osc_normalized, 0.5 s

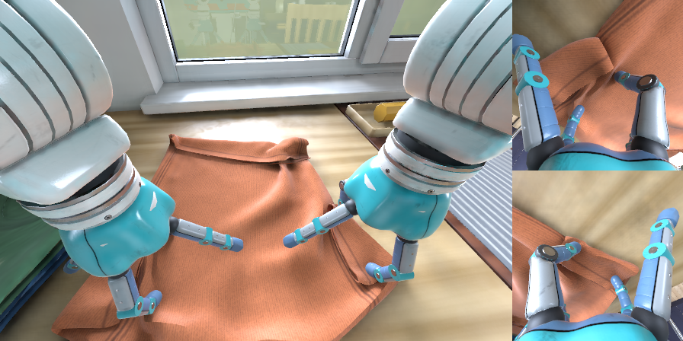R 250 -163 15, 0 0 -100, -100 1 0, 66, tips 0 -39 123, 92 0 112, 0 40 123, -95 0 110. L 258 94 14, -1 0 -100, 100 -1 -1, 66, tips 0 40 123, 95 0 109, 0 -40 123, -95 0 109. Base. Head -8 45. Camera 158 -11 254, 70 -10 -71, -14 -99 0

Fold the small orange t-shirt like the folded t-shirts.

[0.032, -0.002, 0.215, 0.000, 0.000, 0.000, 0.83, 0.000, 0.166, -0.051, -0.036, 0.000, 0.030, 0.000, -0.238, -0.089, 0.039, 0.000, 0.032, 0.041, 0.003, 0.195, -0.002, -0.013, -0.001, 0.65, 0.000, -0.131, -0.039, -0.035, 0.000, 0.035, 0.000, 0.194, -0.063, 0.029, 0.000, 0.035, 0.000, 0.000, 0.000, 0.000, 0.000]
